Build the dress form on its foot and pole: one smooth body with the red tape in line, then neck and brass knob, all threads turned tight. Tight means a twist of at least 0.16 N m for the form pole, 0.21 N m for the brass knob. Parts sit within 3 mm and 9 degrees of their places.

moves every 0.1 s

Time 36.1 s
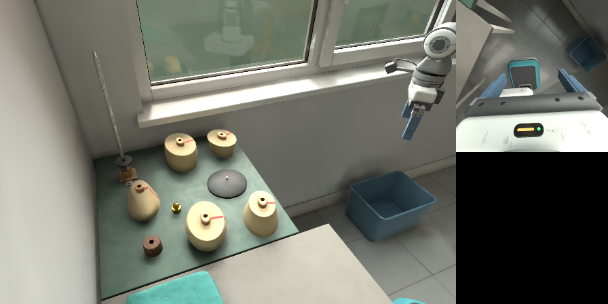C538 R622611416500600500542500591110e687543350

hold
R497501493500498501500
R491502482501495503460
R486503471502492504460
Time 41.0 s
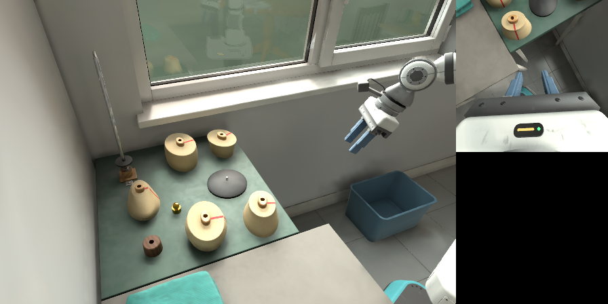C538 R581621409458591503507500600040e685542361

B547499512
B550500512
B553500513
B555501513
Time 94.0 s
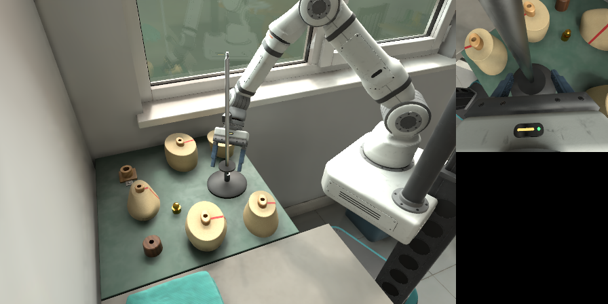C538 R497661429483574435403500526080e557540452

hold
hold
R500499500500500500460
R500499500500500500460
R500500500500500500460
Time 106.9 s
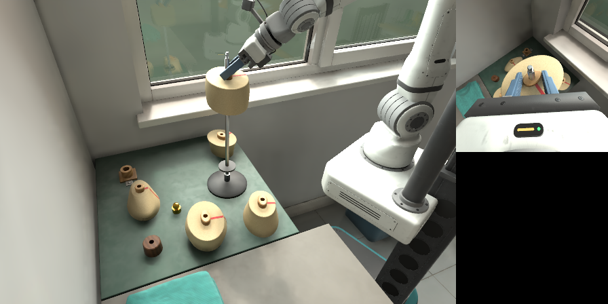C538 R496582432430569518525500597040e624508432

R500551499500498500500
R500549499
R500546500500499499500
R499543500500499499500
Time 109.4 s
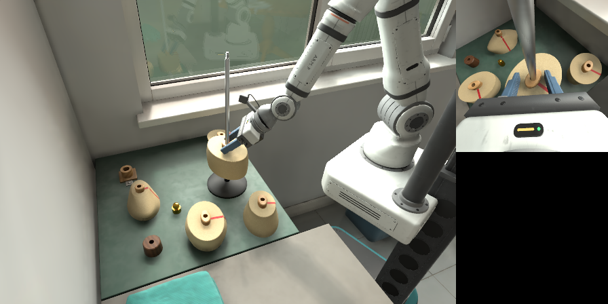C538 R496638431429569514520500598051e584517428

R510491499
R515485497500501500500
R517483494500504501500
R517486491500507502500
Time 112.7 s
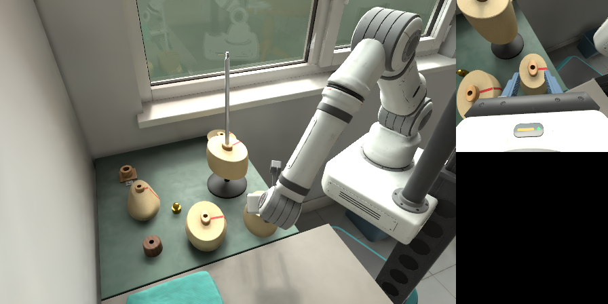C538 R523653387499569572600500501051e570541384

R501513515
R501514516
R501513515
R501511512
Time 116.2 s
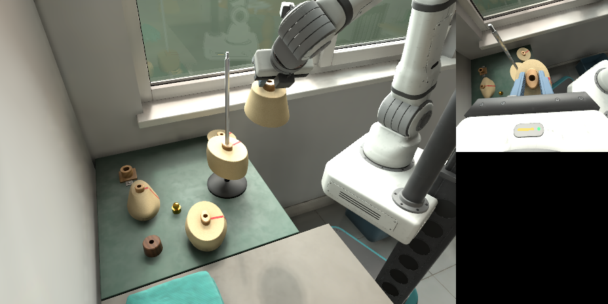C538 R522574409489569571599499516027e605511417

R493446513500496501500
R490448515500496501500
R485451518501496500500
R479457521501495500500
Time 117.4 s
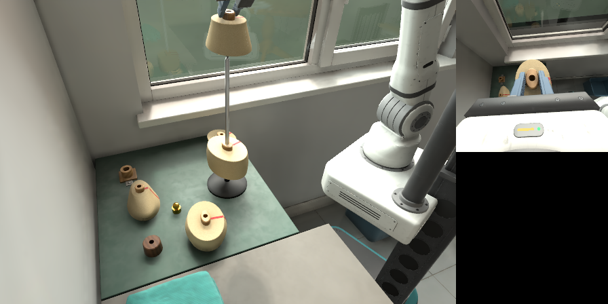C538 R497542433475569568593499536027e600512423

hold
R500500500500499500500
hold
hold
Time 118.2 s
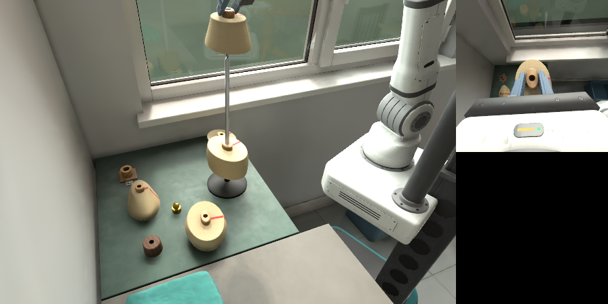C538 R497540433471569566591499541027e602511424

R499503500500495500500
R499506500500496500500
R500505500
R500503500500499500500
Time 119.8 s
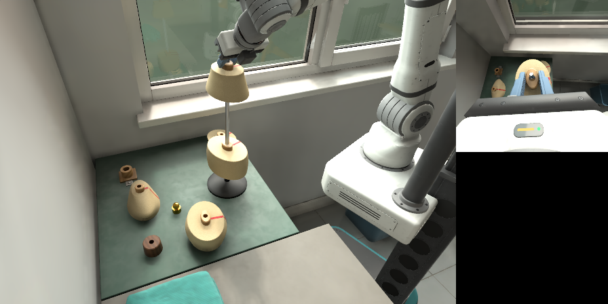C538 R497575434467569564588499547027e603511424

R501554499
R501555499
R500554499
R500552500
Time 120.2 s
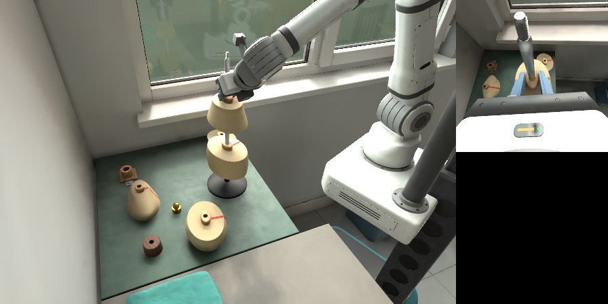C538 R497596433467569564588499547027e596513422

R500550500
R501544500
R501537500
R501527500
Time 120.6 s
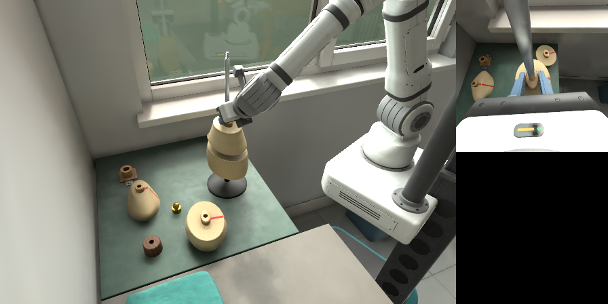C538 R497617433467569564588499547027e587517419

R500519499
R500512499
R500513500
hold
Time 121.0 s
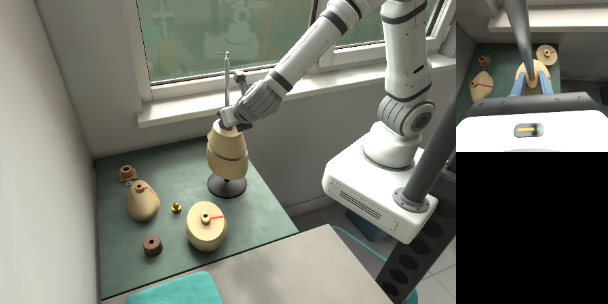C538 R497618433465567565588500547028e584518417

R500513500
hold
hold
R500507500498499498500
R500502500499497499500
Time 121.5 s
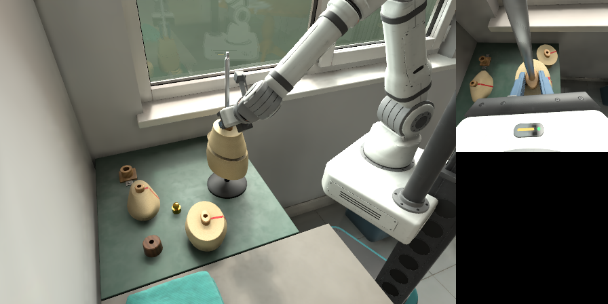C538 R497618433465568565588500548028e584518418

R500500500499493499500
R500499500500490500500
R500502499500492500500
R500506499500495500500
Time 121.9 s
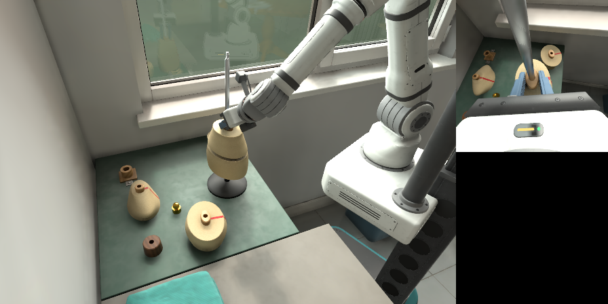C538 R497619433458568560582500558027e588517419

R500508500
R500505500500499500500
R500502500
hold
hold
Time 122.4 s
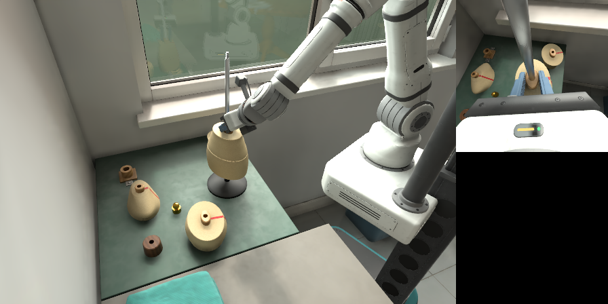C538 R497621433457568559581500559027e586517419

R501500500500505500500
R501499500500511500500
R500499500500515500500
R501499501500517500500
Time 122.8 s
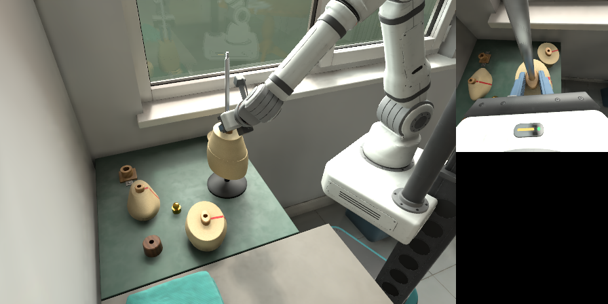C538 R497621433463568563587500550027e583519417

R502499501500518500500
R501500500500516500500
R501500500500511500500
R500501500
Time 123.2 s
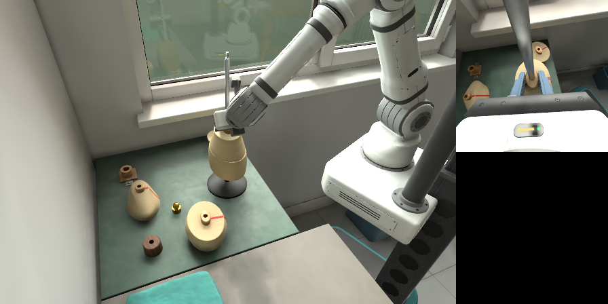C538 R497621433481568571596499526027e577523415

R500501500500499501500
R500501500500496500500
R500500500500496500500
hold
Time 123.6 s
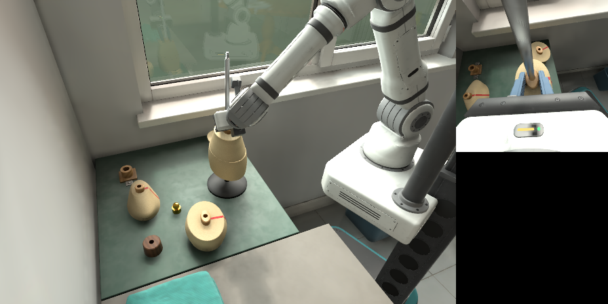C538 R497621434479568570596500530027e578522415

hold
R500500500500500500516
hold
hold
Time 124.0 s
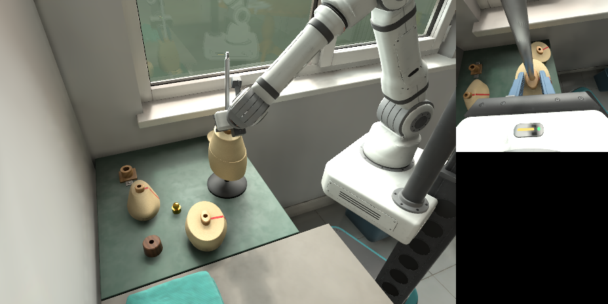C538 R497621434478568570595500530036e578522415

hold
R500499499
R502494494
R505488488500499500500
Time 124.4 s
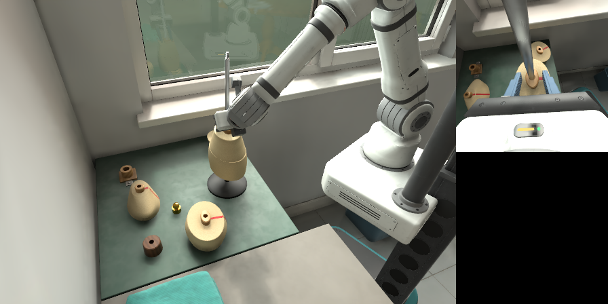C538 R498621433478568570595500530043e579522415

R510485485500497500500
R515484487500495500510
R521487494500492500500
R526491503500489500500
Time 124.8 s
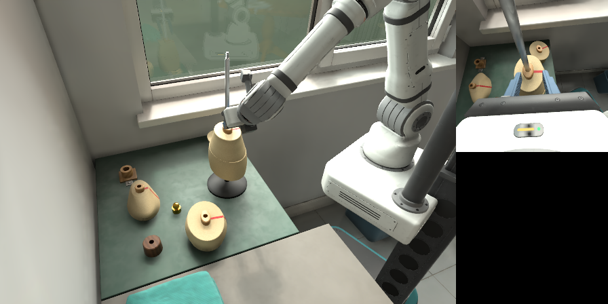C538 R504614427473568568593500537048e588517416

R528496516500487500500
R527501528501486500500
R521507538500486500500
R514512544499487500500
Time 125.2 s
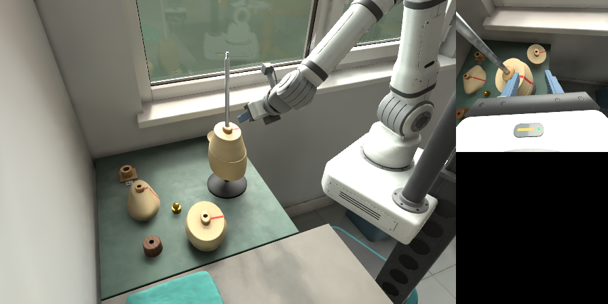C538 R515615438459568561583500555053e603511424

R506517546499488499500
R500522546499489498500
R494527543498489497500
R489531540497489497500
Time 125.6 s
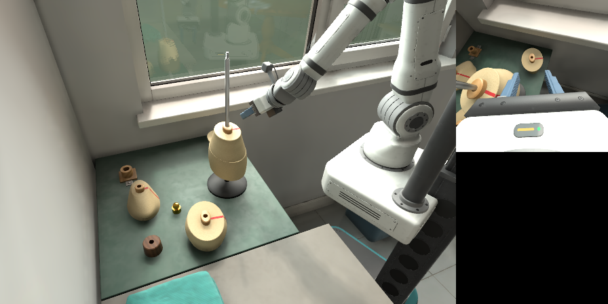C538 R516624457451570552572500569053e603511431

R484534536496489496500
R480536531496489496500
R477536525497491496500
R476534520497492496500
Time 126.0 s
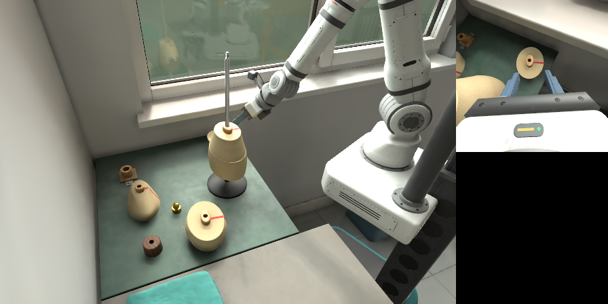C538 R509637470448575540562500579053e588516439

R478529513498493497500
R483522508499495498500
R488514504499497499500
R492508501
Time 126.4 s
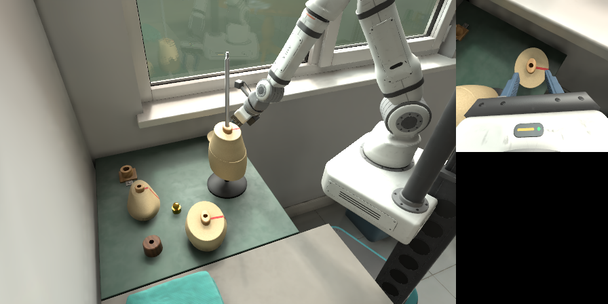C538 R501649475448579534555500584053e576522444

hold
R499500500
hold
hold
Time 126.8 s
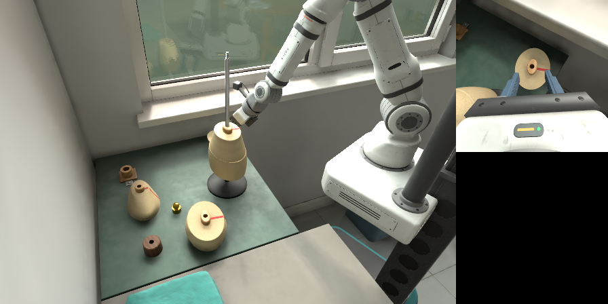C538 R500650475448579533554500584053e575523445

R495506503
R490512506500499500489
R487518508
R487518509
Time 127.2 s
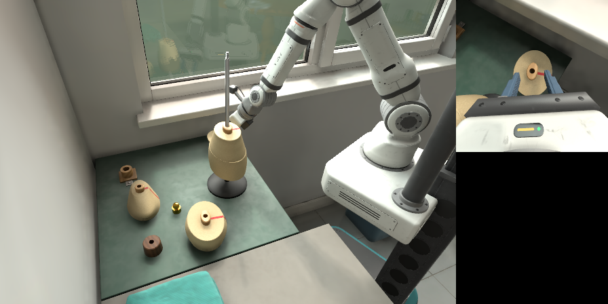C538 R495656478448579533553500585047e570527447

R489517508
R490514506501500500500
R493510504
R496505502
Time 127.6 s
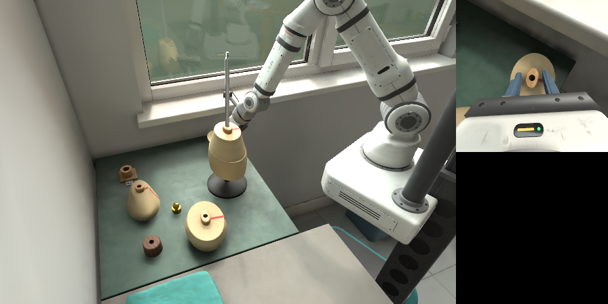C538 R492661481448579533553499585042e564532449

hold
hold
R500499500500500500460
R500500500500500500460
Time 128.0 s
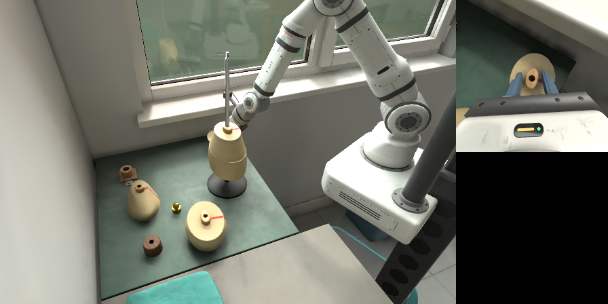C538 R491661481448579533553499585036e563533450

R500500500500500500460
hold
hold
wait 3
R506492500
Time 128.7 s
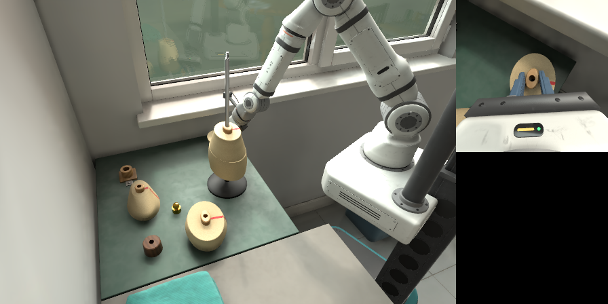C538 R491662481448579533553499585029e563533450

R512483500499501500500
R517474499499503500500
R519469498500504500500
R519464496500505500500
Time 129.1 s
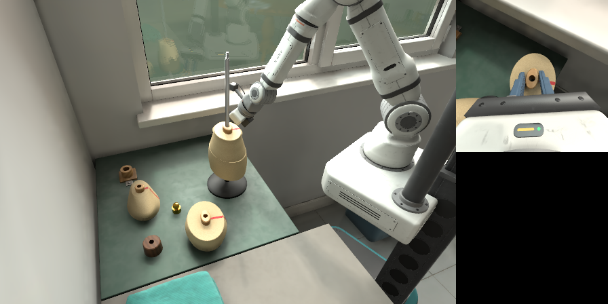C538 R497654480449579534556500583029e573525447

R517461494500507500500
R513460491501507500500
R510460489501507500500
R507457489500507500500
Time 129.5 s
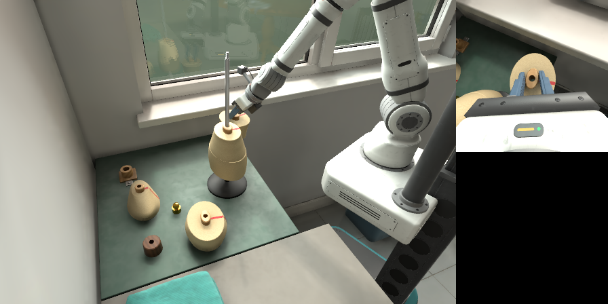C538 R503637477452579539563499578029e588516441

R506455489499507500500
R505452488500506500500
R504450488500506500500
R503448487500505500500
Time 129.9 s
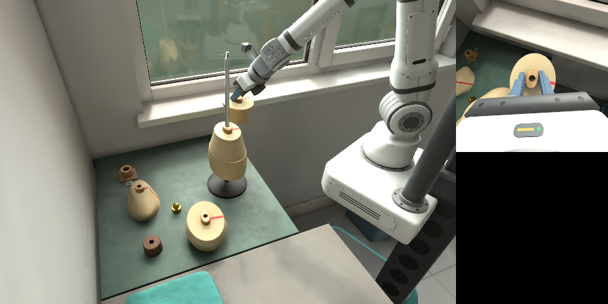C538 R506617472456579544570500571029e604511435

R502448488500505500500
R501447488500505500500
R499447488500504500500
R498446489500503500500
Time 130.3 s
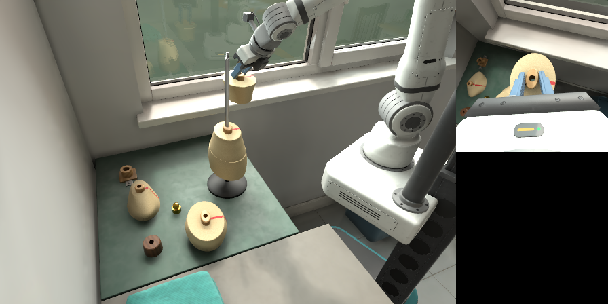C538 R506592466460579547576500565029e615508433

R498446489500503500500
R497447488500503500500
R496447487500503500500
R496448487500503500500
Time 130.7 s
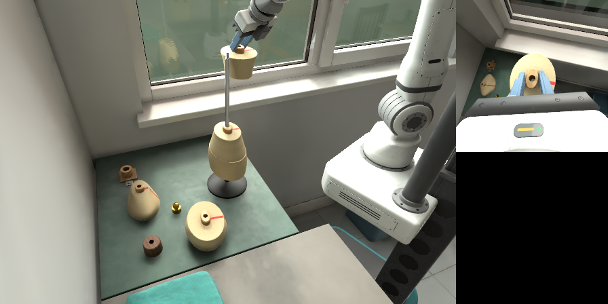C538 R505568461462579548578500562029e619508432

R495448486500502501500
R494450482501502501500
R492455477501502500500
R490464470500503500500
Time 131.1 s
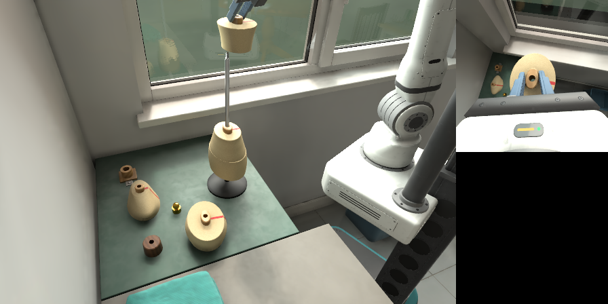C538 R503547453464579550580500559029e616508431

R489474466500503500500
R490485465
R491496468500501500500
R493503475500502500500
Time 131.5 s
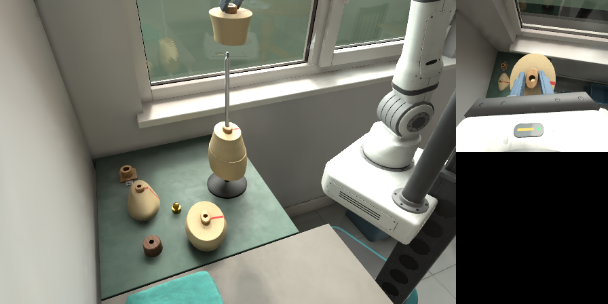C538 R498540439466579551582499557029e608510428

R494507482
R497507490
R499503496
R500501500
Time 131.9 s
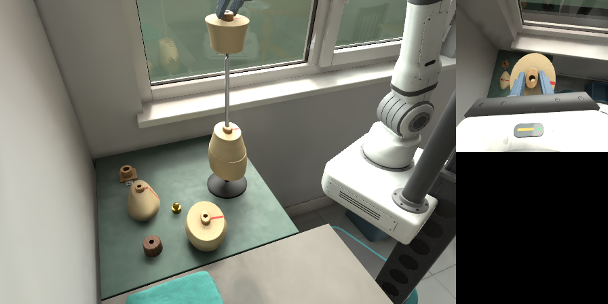C538 R496542433466579552583499556029e605510426

hold
hold
hold
R502507499
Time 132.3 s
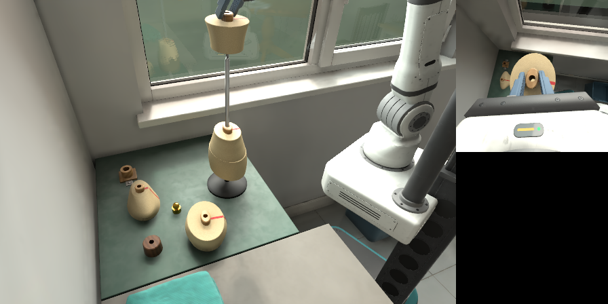C538 R496543434466579552583499556029e605510426

R502515498
R502522499
R501526500
R500532500
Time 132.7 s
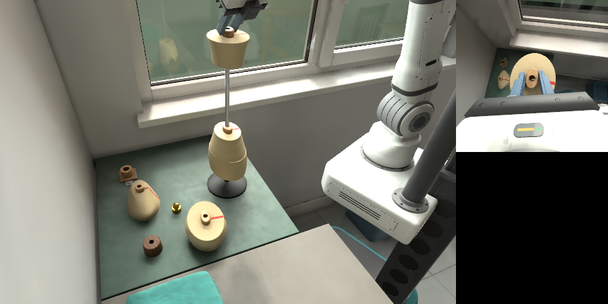C538 R497553433466579552583499556029e607510427

R500538500
R500544500
R500548500
R500550500
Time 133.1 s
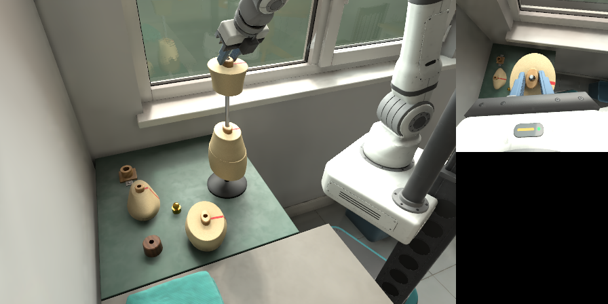C538 R497573433466579552583499556029e606510426

R501551500
R501550500
R500548500
R500542500
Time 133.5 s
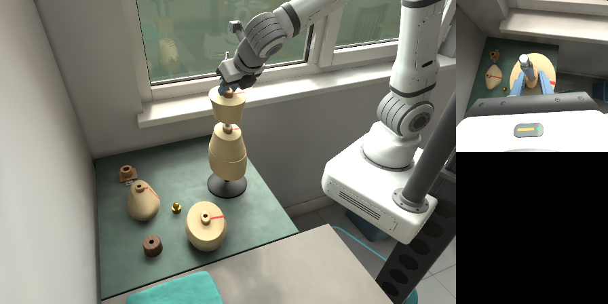C538 R497592433466579552583499556029e601511425

R501535500
R501525500
R500517500
R500511500
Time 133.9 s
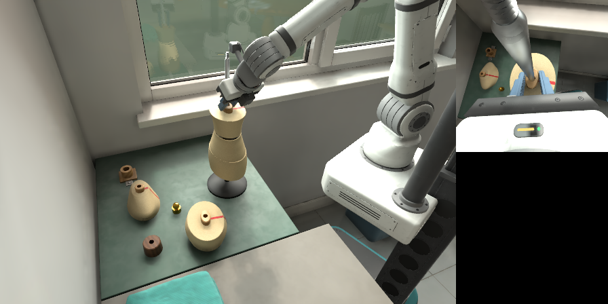C538 R497604433466579552583499556029e596513424

R500506500
R501502500
hold
hold
R500501500500500499516
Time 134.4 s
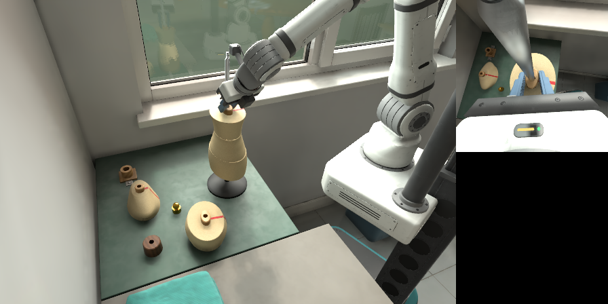C538 R497605433466579552583499556029e595513424

hold
hold
R501500500
hold
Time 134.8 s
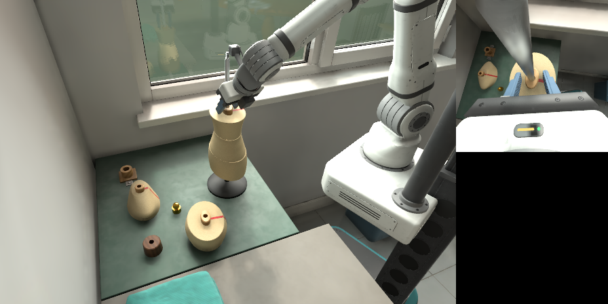C538 R497606433467579552583499556045e595513424

hold
R501496498
R504490493
R507485486500501501500
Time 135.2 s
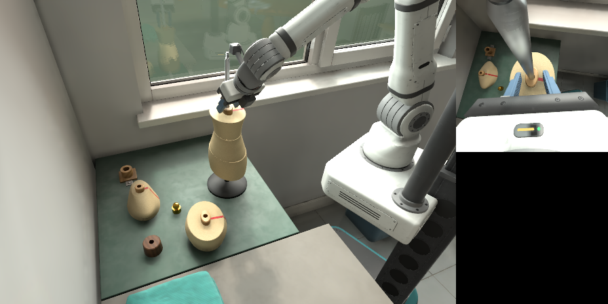C538 R498604433467579552583499556045e596513423

R508485479501502501500
R507489472501503501508
R505496465501504500500
R502505461501506501500
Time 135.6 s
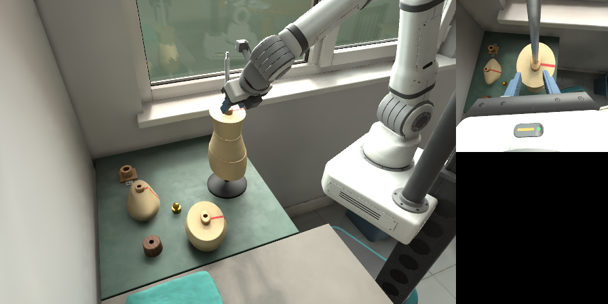C538 R501599423467578554585499553045e597513420

R498516459501507501500
R494525459501507501500
R491531461502507501500
R489535465502506501500
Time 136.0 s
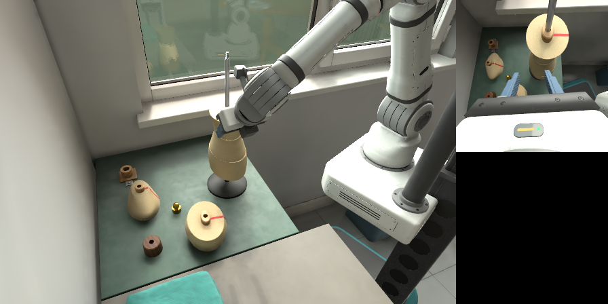C538 R498608403472576559590499543053e586520409

R487538468502506501500
R487540470502506501500
R486541470502505501500
R487541471502505501500
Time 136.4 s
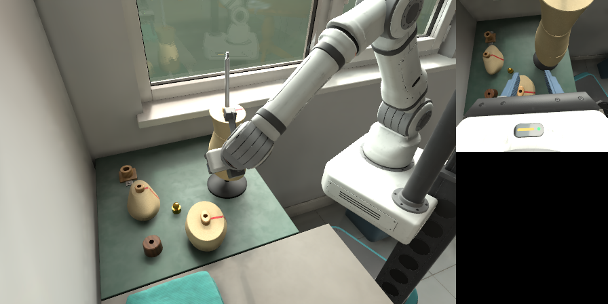C538 R493625390477573564594499534053e572533395

R487541471502505501500
R487541473502506501500
R488539475502506501500
R490534478502505501500
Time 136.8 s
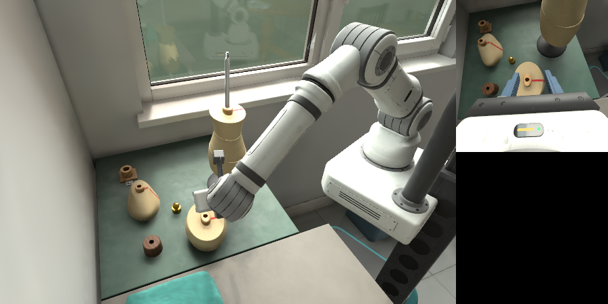C538 R487643378482571569597499526053e561551383

R492527483501504501500
R494520489501503500500
R496512493
R498506496
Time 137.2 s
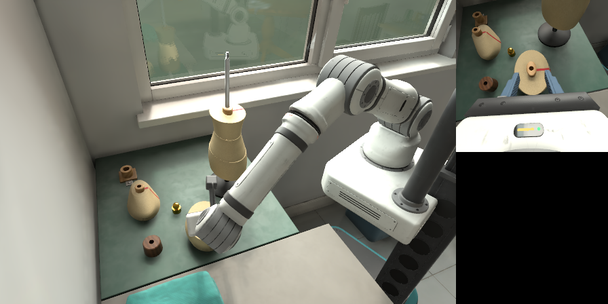C538 R484652372485569571598499521053e556562378

R500502499
hold
hold
R498505506
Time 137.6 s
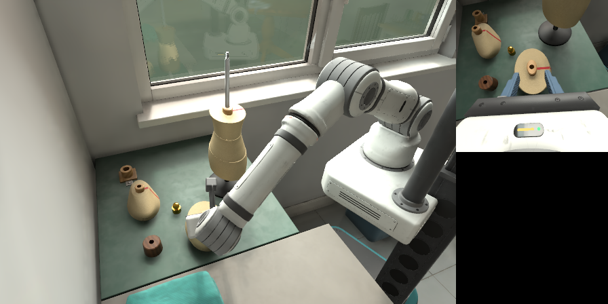C538 R484653372485569571598499521053e556563378

R497511512500501501488
R496516516
R496517517500500500500
R497515516
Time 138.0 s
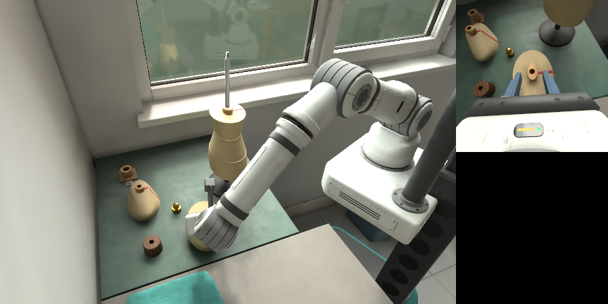C538 R483658377485569571598500521044e554564380

R497512513
R498508508
R499505505
hold
